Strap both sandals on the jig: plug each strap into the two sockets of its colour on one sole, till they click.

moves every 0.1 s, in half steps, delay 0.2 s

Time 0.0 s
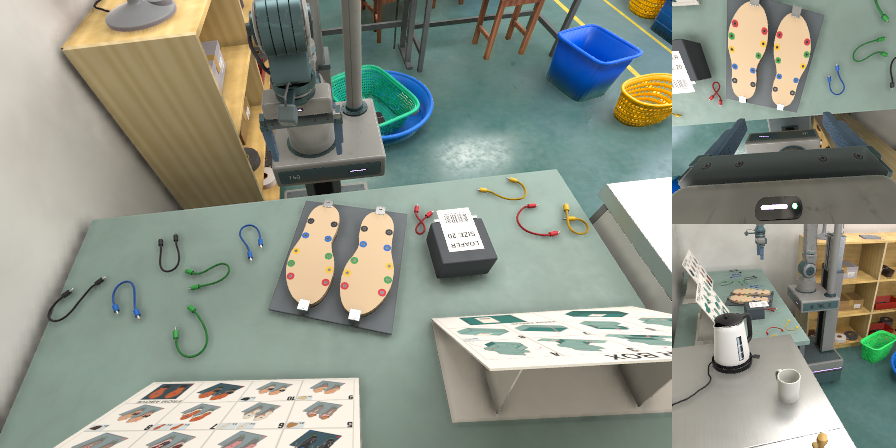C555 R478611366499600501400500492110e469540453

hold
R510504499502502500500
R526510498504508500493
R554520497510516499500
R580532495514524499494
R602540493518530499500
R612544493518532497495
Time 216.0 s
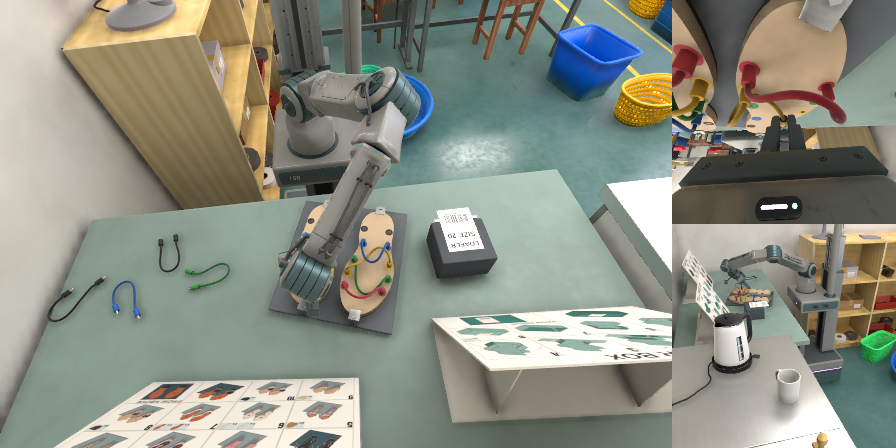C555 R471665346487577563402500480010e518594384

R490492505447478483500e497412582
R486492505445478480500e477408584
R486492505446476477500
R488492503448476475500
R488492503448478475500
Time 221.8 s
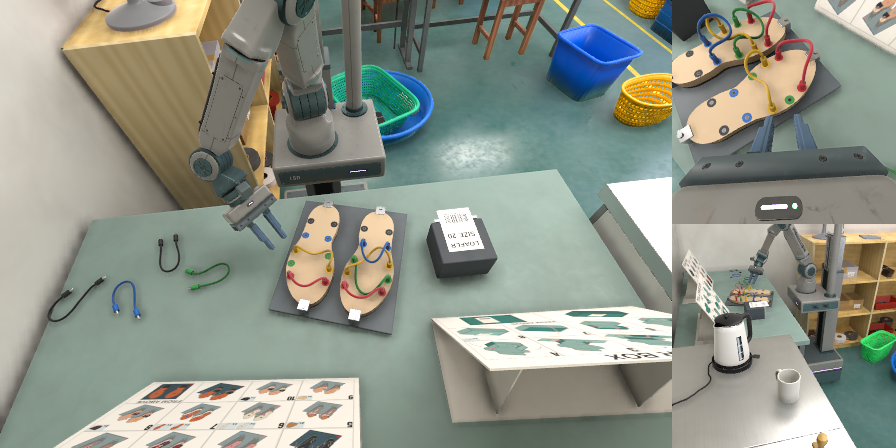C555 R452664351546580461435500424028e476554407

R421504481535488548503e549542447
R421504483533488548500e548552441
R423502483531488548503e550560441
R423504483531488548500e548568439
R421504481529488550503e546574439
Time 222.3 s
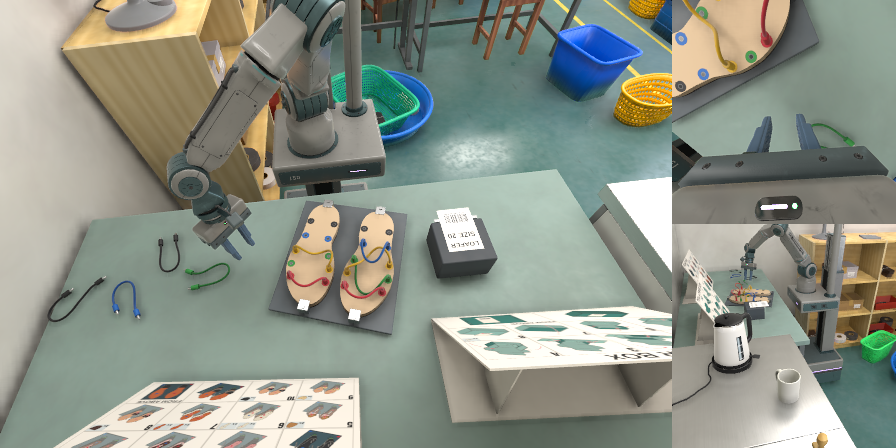C555 R432664347512599491444500417034e486562396

R421504483529488550500e544580441
R421504483527488552500e542586443
R421506485527486552500e541594445
R425512485525486552504e539600449
R435522492523488551500e541606457
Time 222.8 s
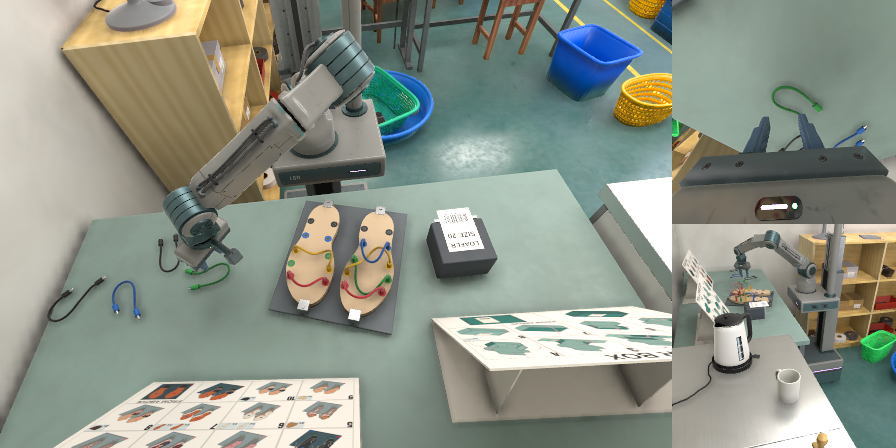C555 R412664342469594516453500412040e497581381

R452530497519490545500e544606467
R470530502514492533500
R482524503507494522500
R492514503503498512500
hold
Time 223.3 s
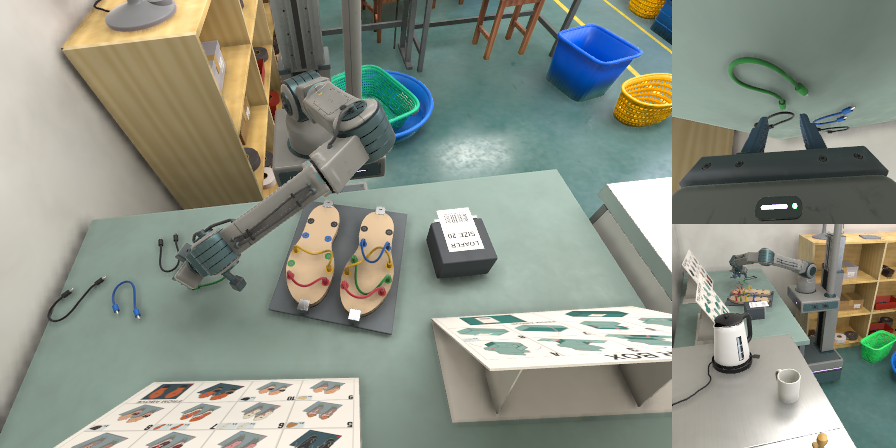C555 R398669340434570527462500407044e507605372

hold
hold
hold
Re494490500
Re482464505
Re471440510
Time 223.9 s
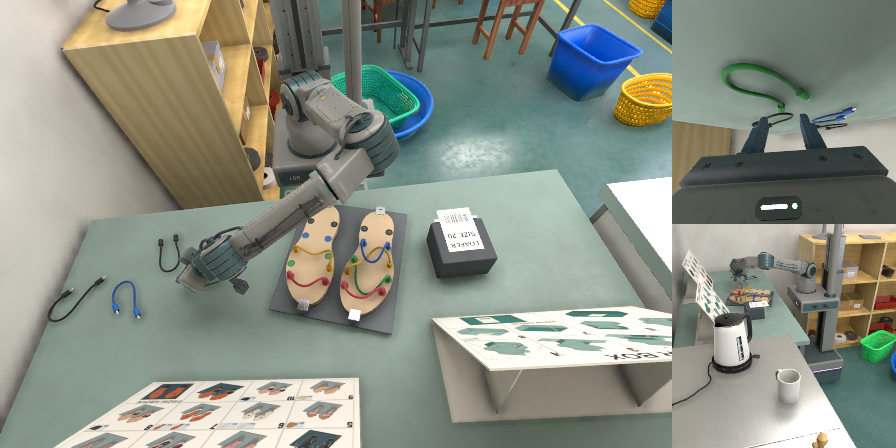C555 R397671340430566527463499407044e509609371

R500498500e461430513
Re455432513
Re453436515
R500498500e449440515
Re447444515
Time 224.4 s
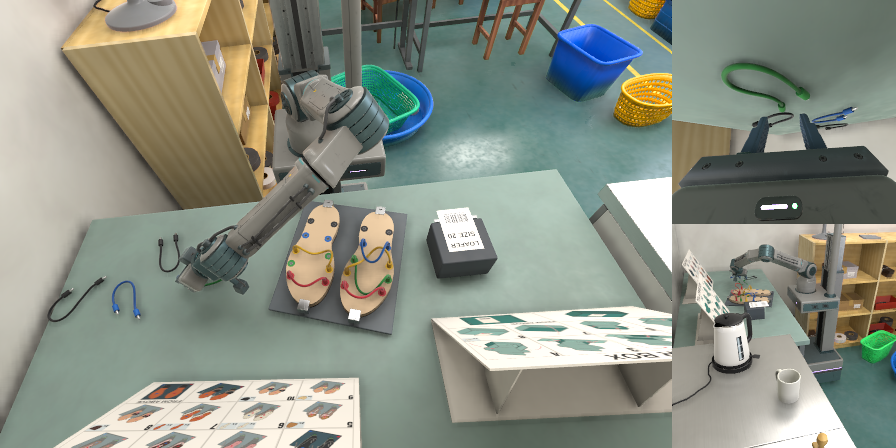C555 R397671340430566527463500407044e501596373

Re443448516
Re441452516
R502498498e443458516
Re463474510
hold
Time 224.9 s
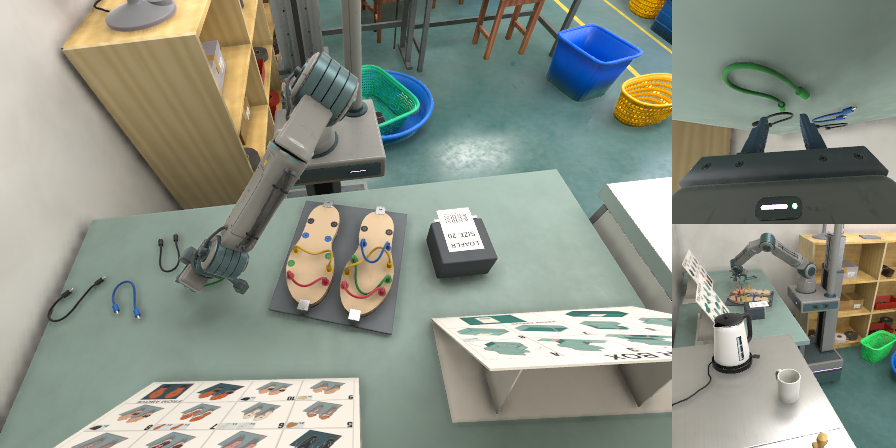C555 R397671340430566527463500407044e488583377

hold
hold
R498502502500500500489
R496506502
R496510502
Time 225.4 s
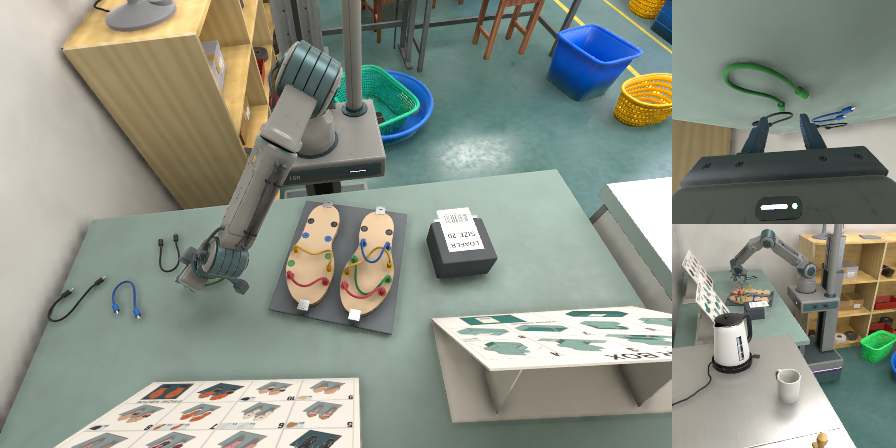C555 R397671340430566527463500407044e483579378

R496512502
R496512504500500500493
R496510504
R496510504
R496510502
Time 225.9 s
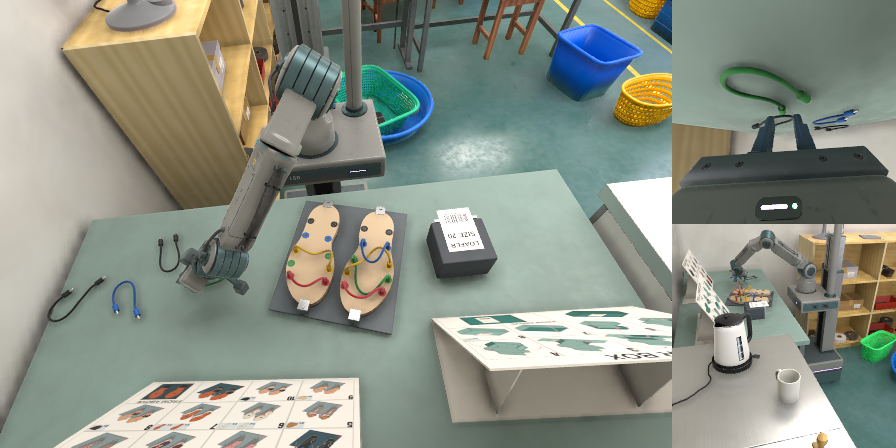C555 R396673341430566527463500407026e483580378

R496512502
R496510502
R496510502
R496510502
R498510502
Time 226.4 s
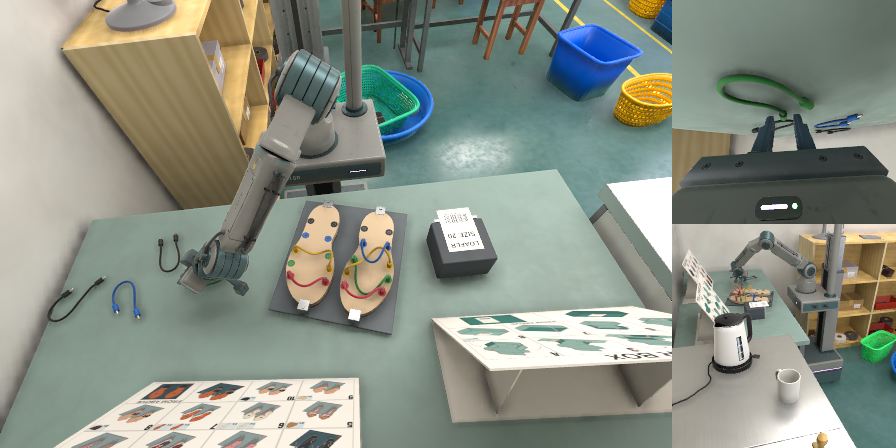C555 R395676342430566527463500407026e483582376

R498510502
R496510502
R500500500
hold
hold
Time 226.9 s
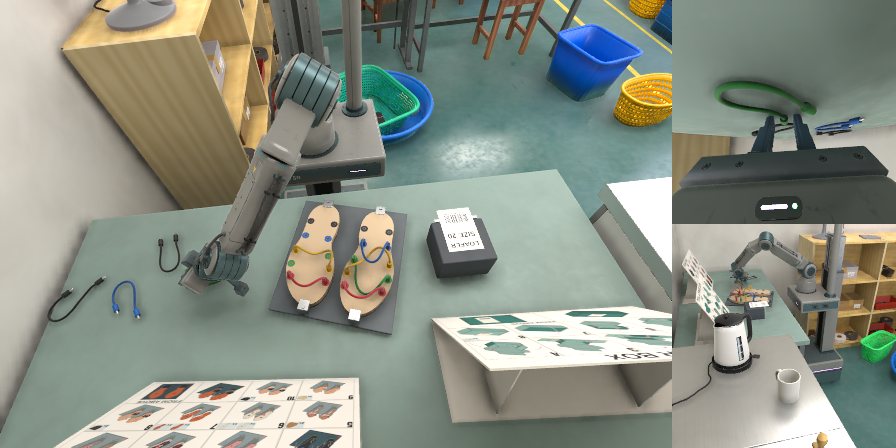C555 R395677342430566527463500407026e482583376

hold
hold
hold
R498500500500500500474
hold
hold
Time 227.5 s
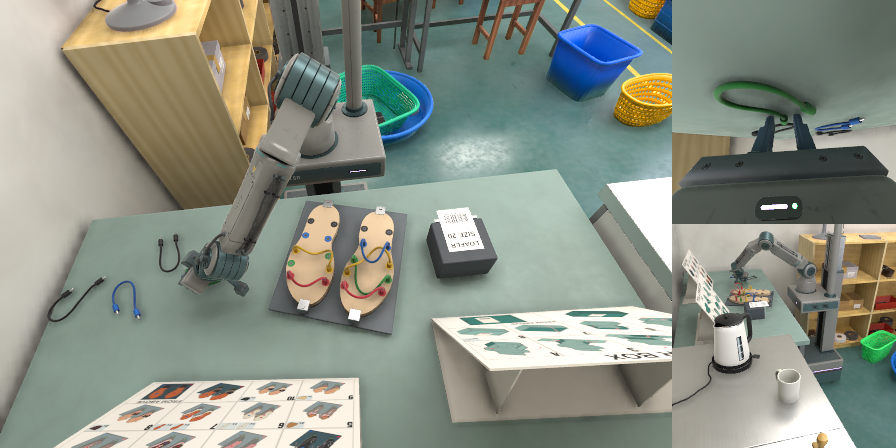C555 R395677342430566527463500407026e482583376

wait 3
R500490500500500498500
R502480500
R504468500500502496500
R512458497497502492500
R522448493493502484500
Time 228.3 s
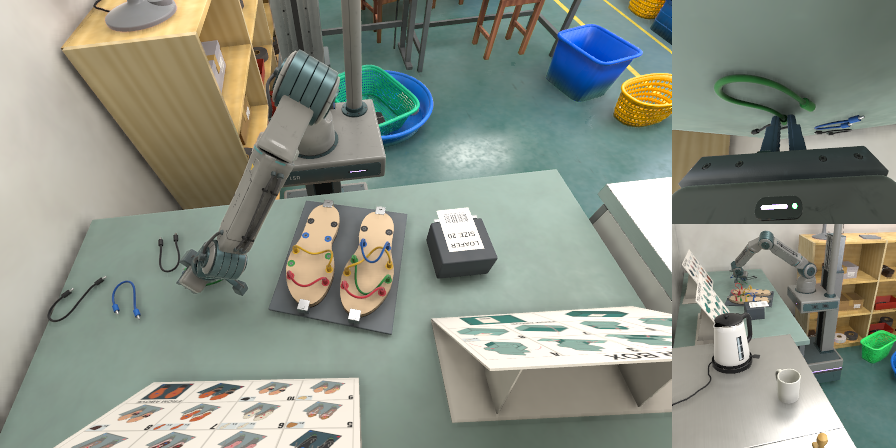C555 R395676342431567527463500407010e482581377

R533444490488504475500
R547448487486506465500
R559454482483506455500
R569458480479506449500
R573462479477506447500
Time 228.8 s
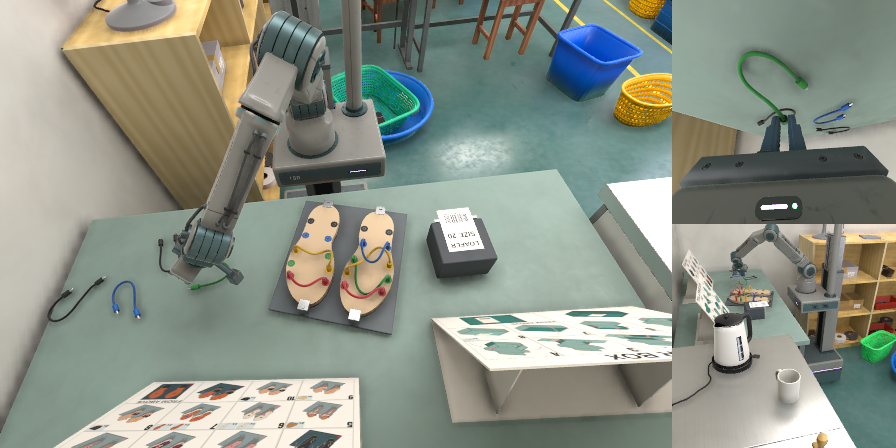C555 R401664340444579524460500408010e476569386

R575464479474508446500
R575466479474508446500
R575472483472508446500
R575482489472508446500
R576494497470508446500
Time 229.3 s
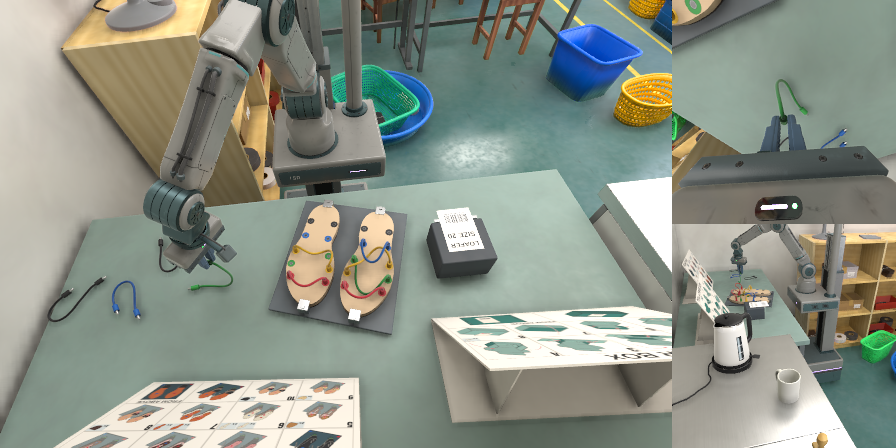C555 R419655335485599508455500411010e464557400

R574506505470508446500
R573518513471506448500
R573528519471506450500
R570532522473508456500e477496516
R566532522477508461500
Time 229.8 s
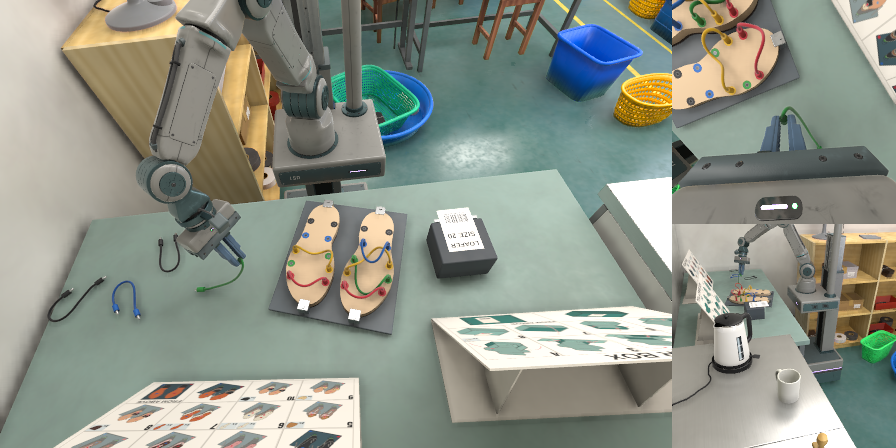C555 R438654335529594483450500413010e456552411

R561530520482504471500
R555528518487502479500
R545522515493502486500
R537516512
R525512508500500498500
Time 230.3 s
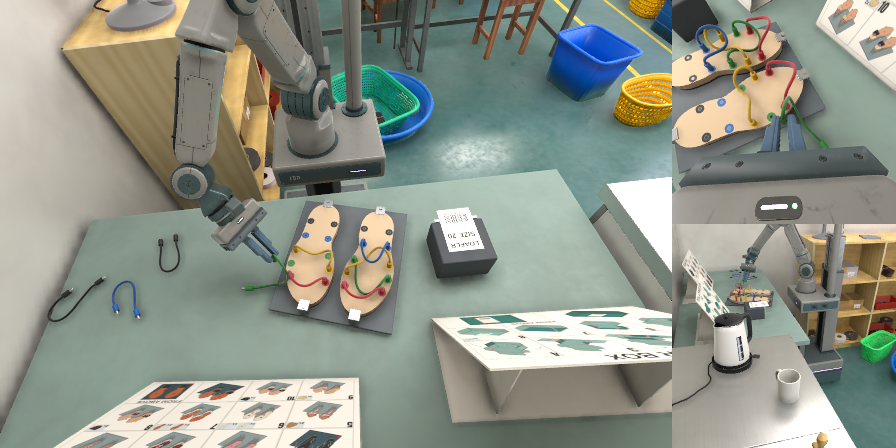C555 R454661340554576465446500416010e451552413

R516508505
hold
hold
hold
hold
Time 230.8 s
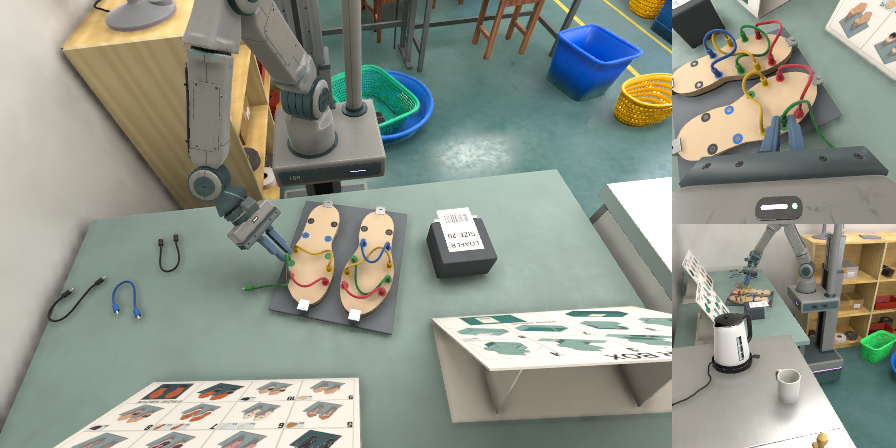C555 R460664341556574464445500416010e451552413

hold
hold
R500502502
R500506502
R500510502498500500500
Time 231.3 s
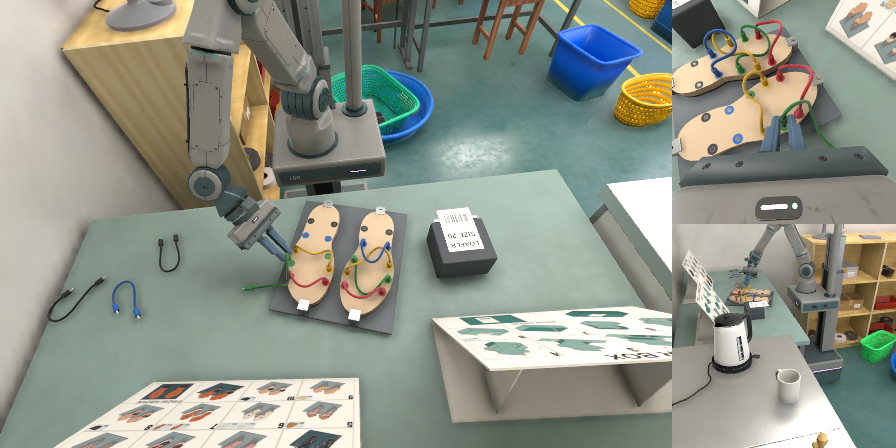C555 R460664341556574464446501416010e451552413

R500512502
R498512504
R498512502
R500510500
R500510500
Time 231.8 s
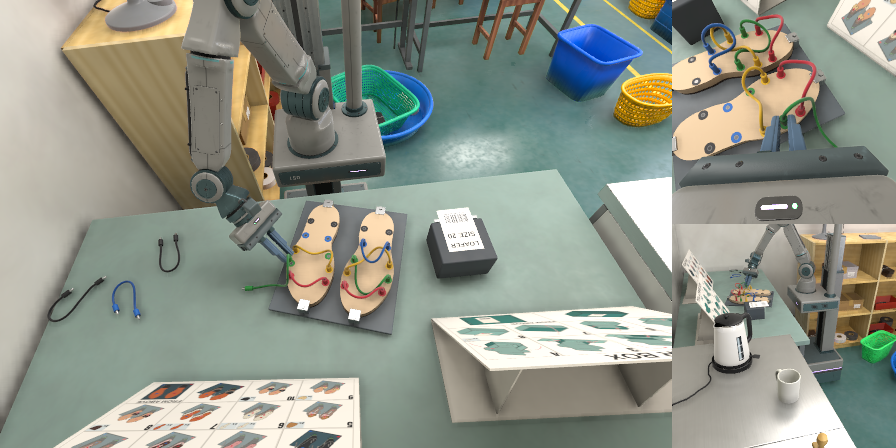C555 R460667342556574463446500416010e451553412

R500512500
R500514500
R500514500
R500514500
R500516500
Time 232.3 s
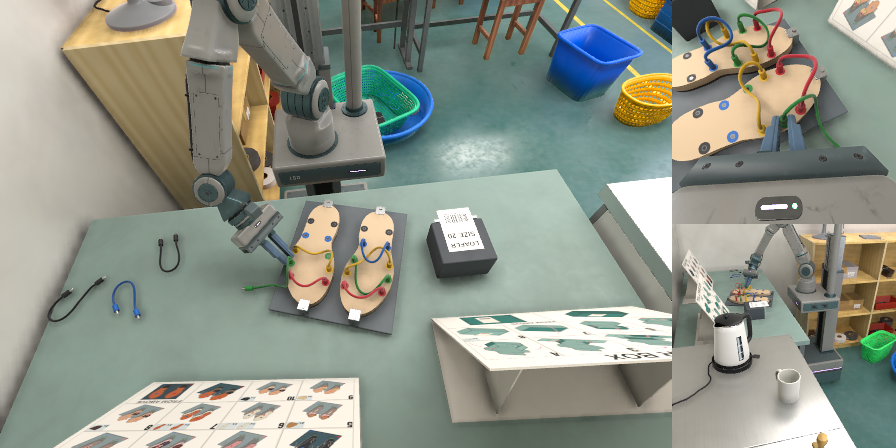C555 R460669342556574463446500416010e449554410

R500516500
R500518500
R500524500
R500528500
R500534500
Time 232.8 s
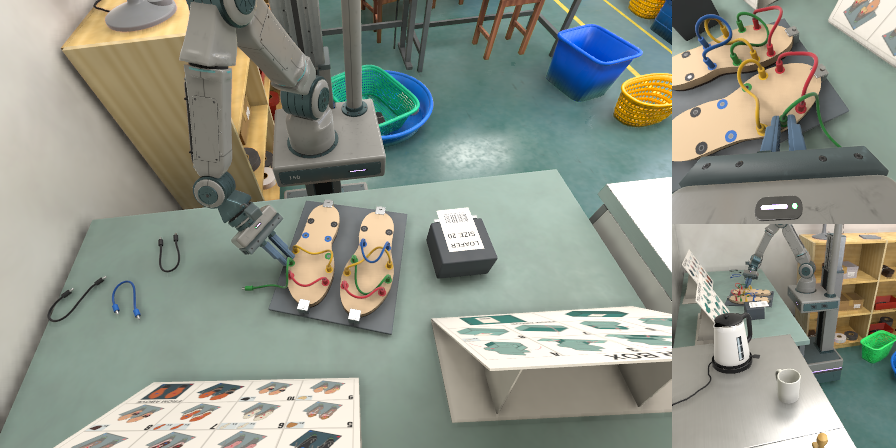C555 R460670342557573462446500416010e448555408

R500538500
R500502498502500502500
R500502498504500504500
hold
hold
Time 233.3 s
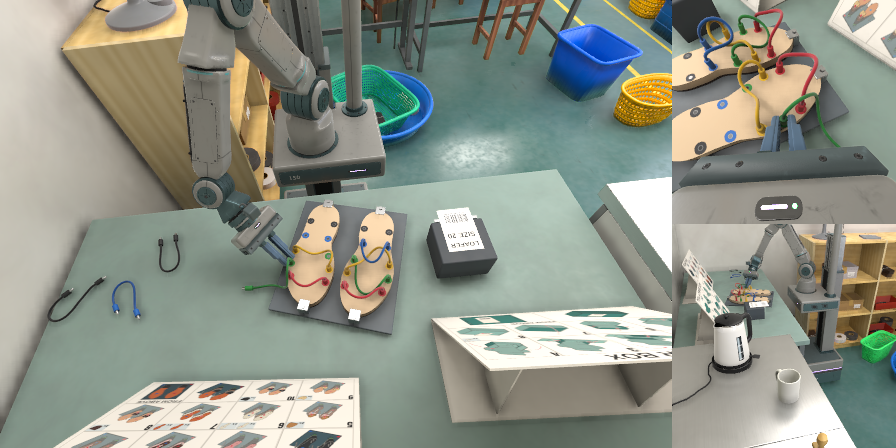C555 R460670342559572462446500416010e447555408

hold
hold
R500504500500502504512
R500504502502502504500
R500502502
hold
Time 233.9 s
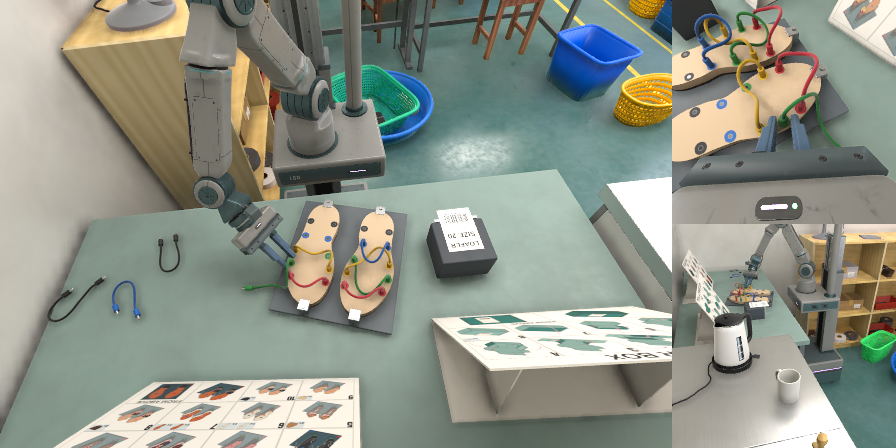C555 R460671342557573462445499416022e448555409

R498498500
R496492502
R492484505
R484474505502498504500
R478470503507494512503
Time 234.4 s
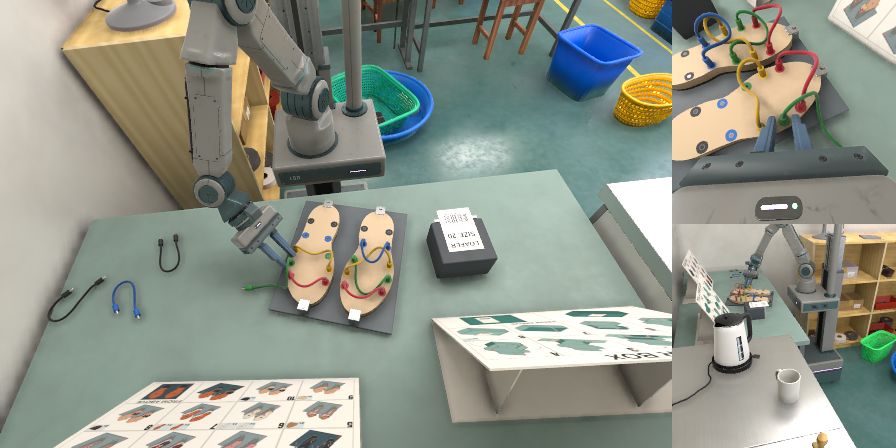C555 R460670342556574463445500416022e449554409

R476476496514488523500
R475488488520484533504
R472498478523480541500
R470502476523480547500
R472502476523478551500
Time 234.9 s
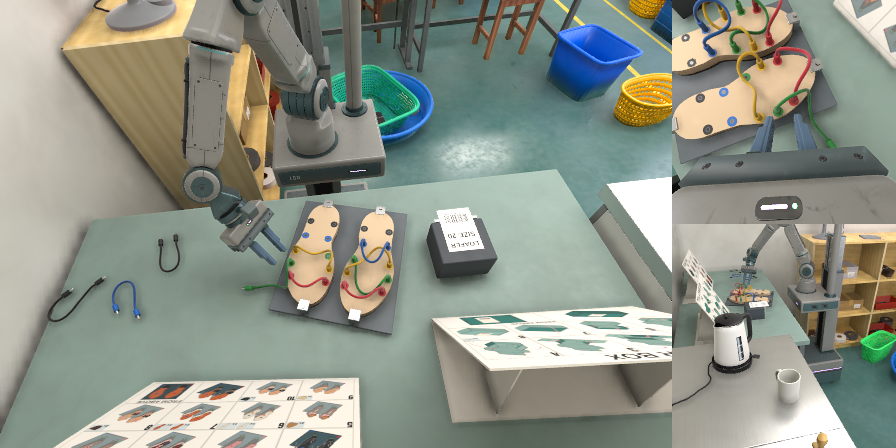C555 R454665341545586476453500412028e453552412

R472504476521478551505
R470504474519478551500
R470506476517478553503
R470504476515478553500
R473506478513478553500e568524466
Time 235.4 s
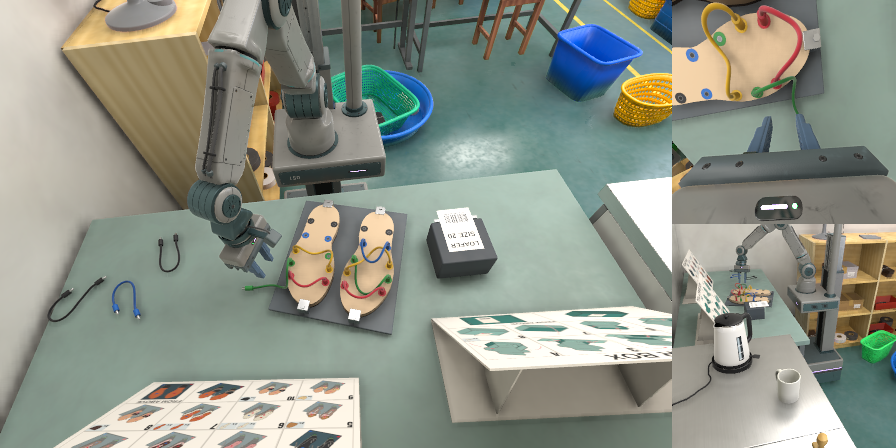C555 R446665335507600498470501405036e464555405

R473512482509478553500
R477518487507478554500
R482526493507480552500
R484530499505480550500
R490526501502484538500
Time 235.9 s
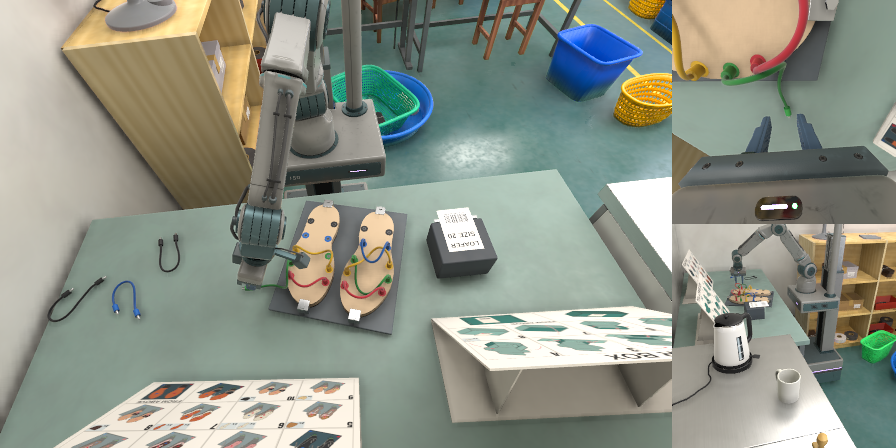C555 R440667330462592505489500401036e480561396

R494516500502488526500
R494508500501496514500
R498504500
hold
hold
